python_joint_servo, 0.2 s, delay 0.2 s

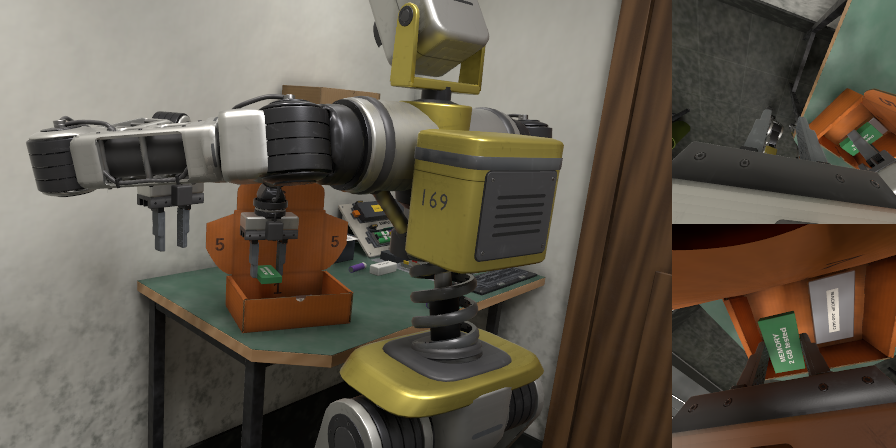R joints 82 6 -97 79 -97 80 -95, 445 32 902, 1 0 -100, -20 -98 0, 43. L joints 75 50 -73 101 -98 96 -117, 452 232 977, -1 -2 -100, 23 -97 1, 36. Torso joints 450. Base. Camera -542 572 1257, 79 -57 -21, -57 -82 8
right.servo_j([1.435, 0.110, -1.701, 1.382, -1.690, 1.404, -1.650])
right.gripper.move(0.043)
left.servo_j([1.306, 0.874, -1.279, 1.762, -1.707, 1.680, -2.050])
left.gripper.move(0.036)
torso.move(0.450)
base.move(0.000, 0.000, 0.000)

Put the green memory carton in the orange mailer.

right.servo_j([1.425, 0.063, -1.702, 1.317, -1.692, 1.396, -1.674])
right.gripper.move(0.042)
left.servo_j([1.305, 0.874, -1.278, 1.761, -1.706, 1.679, -2.051])
